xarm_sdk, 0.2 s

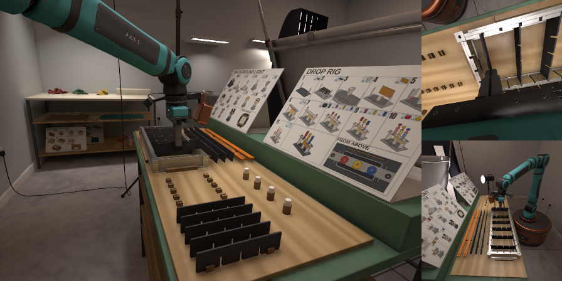R 601 290 88, 5 -1 -100, 17 98 0, 2. Camera 314 -360 299, 52 81 -27, 85 -53 5
arm.set_servo_cartesian([601.0, 290.0, 88.3, 179.9, 3.1, 169.9])
arm.set_gripper_position(16)

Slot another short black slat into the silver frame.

arm.set_servo_cartesian([598.9, 289.9, 84.3, 179.9, 3.1, 169.9])
arm.set_gripper_position(0)
